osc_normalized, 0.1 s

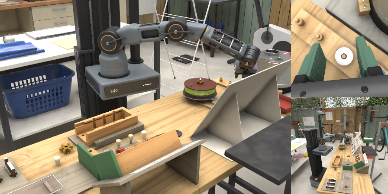R 342 565 78, -60 38 -71, 53 85 1, 49. Base. Camera 1475 -488 630, -83 38 -41, 43 90 -2

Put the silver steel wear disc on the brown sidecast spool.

[0.001, 0.002, -0.002, 0.000, 0.000, 0.000, -0.04, 0.000, 0.000, 0.000]
